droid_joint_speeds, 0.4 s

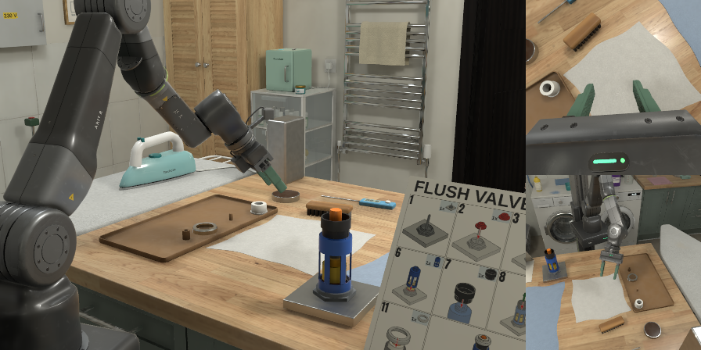R joints 4 43 86 -50 31 -100, 685 -178 995, 42 -43 -80, -71 -70 0, 60. Torso joints 472. Base. Camera -639 -662 1395, 90 35 -26, 36 -93 -1

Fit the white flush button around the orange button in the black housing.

[-0.22, 0.35, -0.51, 0.23, 0.05, -0.37, 0.46, 0.000, 0.000, 0.000, 0.000]
